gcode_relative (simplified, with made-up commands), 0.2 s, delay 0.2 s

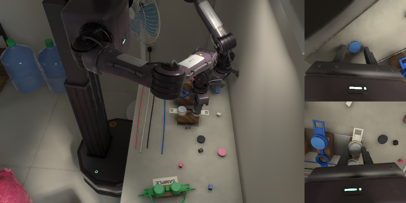R 467 -89 96, 0 -1 -100, 36 -93 1, 35. L 562 119 31, 0 0 -100, -56 -83 0, 50. Base. Camera 425 -903 1057, -13 64 -76, 98 19 -1

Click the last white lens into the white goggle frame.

T1 G91 G1 X0.3 Y-0.8 Z-5.9 A-0.1 B0.2 C0.1 S0.3
